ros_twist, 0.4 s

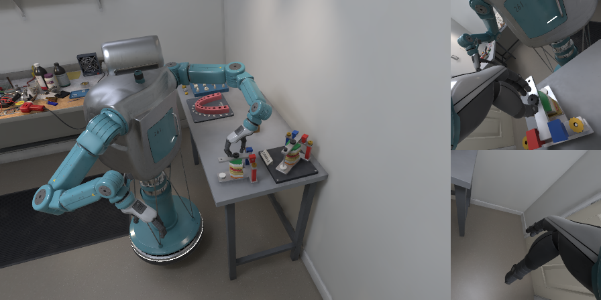R 318 -395 111, -9 0 -100, 100 0 -9, 96, tips 15 -12 123, 21 106 124, 4 106 125. L 474 50 152, 0 1 -100, 71 71 1, 33, tips 15 -22 125, 23 -71 125, 6 -71 126. Base. Camera 828 -822 963, -32 69 -65, 92 39 -4

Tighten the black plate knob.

right_twist: {linear: {x: 0.000, y: 0.000, z: 0.000}, angular: {x: 0.00, y: 0.00, z: 0.00}}
right_gripper: {position: 0.096}
right_thumb: {thumb_x: 0.000, thumb_y: 0.000, thumb_z: 0.000}
right_index: {index_x: 0.000, index_y: 0.000, index_z: 0.000}
right_middle: {middle_x: 0.000, middle_y: 0.000, middle_z: 0.000}
left_twist: {linear: {x: -0.001, y: -0.001, z: 0.001}, angular: {x: 0.00, y: -0.01, z: 1.89}}
left_gripper: {position: 0.034}
left_thumb: {thumb_x: 0.000, thumb_y: 0.000, thumb_z: 0.000}
left_index: {index_x: 0.000, index_y: 0.000, index_z: 0.000}
left_middle: {middle_x: 0.000, middle_y: 0.000, middle_z: 0.000}
cmd_vel: {linear: {x: 0.000, y: 0.000}, angular: {z: 0.000}}
